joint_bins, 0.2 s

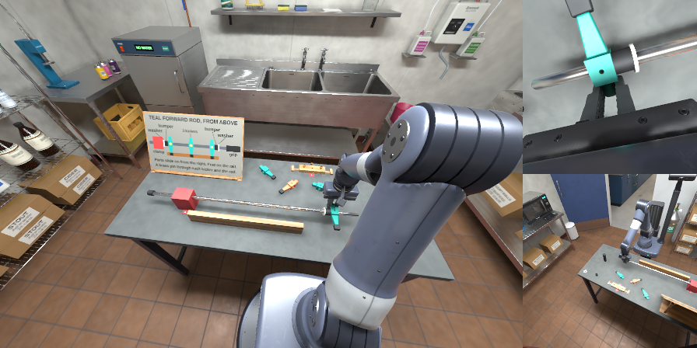R joints 10 30 103 -2 49 -10, 430 -70 917, -3 -2 -100, -3 100 -2, 18. Torso joints 502. Base. Head 8 48. Camera 19 161 1526, 66 9 -74, 14 -99 0

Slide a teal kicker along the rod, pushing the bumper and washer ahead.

105 126 131 129 127 150 0 128 128 128 128 128 128
